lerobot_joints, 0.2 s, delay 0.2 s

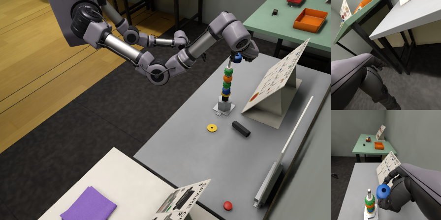R joints 51 32 80 56 -100 5, 622 -393 1076, -12 40 -91, 98 18 -5, 21, tips 14 20 124, 22 67 126, 5 45 62, -12 42 56, -28 40 51. L joints 24 -10 52 -16 -40 10, 614 172 669, 0 0 -100, -100 0 0, 96, tips 15 12 123, 26 -105 124, 5 -106 125, -16 -106 122, -40 -102 103. Torso joints 429. Base. Camera 194 -1187 1705, 8 68 -73, 97 -21 -8
{"right_j1.pos": 50.7, "right_j2.pos": 31.7, "right_j3.pos": 79.9, "right_j4.pos": 56.1, "right_j5.pos": -100.1, "right_j6.pos": 5.4, "right_grip.pos": 22, "right_thumb_x.pos": 14.3, "right_thumb_y.pos": 20.0, "right_thumb_z.pos": 124.1, "right_index_x.pos": 22.2, "right_index_y.pos": 67.0, "right_index_z.pos": 125.8, "right_middle_x.pos": 5.0, "right_middle_y.pos": 45.3, "right_middle_z.pos": 62.4, "right_ring_x.pos": -11.7, "right_ring_y.pos": 42.3, "right_ring_z.pos": 55.8, "right_little_x.pos": -27.7, "right_little_y.pos": 40.0, "right_little_z.pos": 51.0, "left_j1.pos": 24.5, "left_j2.pos": -10.2, "left_j3.pos": 51.9, "left_j4.pos": -15.6, "left_j5.pos": -40.2, "left_j6.pos": 9.8, "left_grip.pos": 100, "left_thumb_x.pos": 15.0, "left_thumb_y.pos": 12.0, "left_thumb_z.pos": 123.1, "left_index_x.pos": 25.9, "left_index_y.pos": -105.4, "left_index_z.pos": 124.4, "left_middle_x.pos": 5.0, "left_middle_y.pos": -106.2, "left_middle_z.pos": 125.3, "left_ring_x.pos": -16.1, "left_ring_y.pos": -106.3, "left_ring_z.pos": 121.7, "left_little_x.pos": -39.7, "left_little_y.pos": -102.0, "left_little_z.pos": 103.2, "t1.pos": 429.2, "forward.pos": 0.0, "left.pos": 0.0, "turn_left.pos": 0.0}

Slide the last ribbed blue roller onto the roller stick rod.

{"right_j1.pos": 50.9, "right_j2.pos": 30.4, "right_j3.pos": 81.1, "right_j4.pos": 55.6, "right_j5.pos": -101.4, "right_j6.pos": 6.7, "right_grip.pos": 6, "right_thumb_x.pos": 18.3, "right_thumb_y.pos": 35.0, "right_thumb_z.pos": 121.1, "right_index_x.pos": 21.3, "right_index_y.pos": 51.2, "right_index_z.pos": 120.9, "right_middle_x.pos": 5.0, "right_middle_y.pos": 44.6, "right_middle_z.pos": 62.8, "right_ring_x.pos": -11.7, "right_ring_y.pos": 43.3, "right_ring_z.pos": 55.8, "right_little_x.pos": -27.5, "right_little_y.pos": 40.1, "right_little_z.pos": 50.9, "left_j1.pos": 24.5, "left_j2.pos": -10.1, "left_j3.pos": 51.9, "left_j4.pos": -15.5, "left_j5.pos": -40.2, "left_j6.pos": 9.7, "left_grip.pos": 100, "left_thumb_x.pos": 15.0, "left_thumb_y.pos": 12.0, "left_thumb_z.pos": 123.1, "left_index_x.pos": 25.9, "left_index_y.pos": -105.4, "left_index_z.pos": 124.4, "left_middle_x.pos": 5.0, "left_middle_y.pos": -106.2, "left_middle_z.pos": 125.3, "left_ring_x.pos": -16.1, "left_ring_y.pos": -106.3, "left_ring_z.pos": 121.7, "left_little_x.pos": -39.7, "left_little_y.pos": -102.0, "left_little_z.pos": 103.2, "t1.pos": 429.2, "forward.pos": 0.0, "left.pos": 0.0, "turn_left.pos": 0.0}
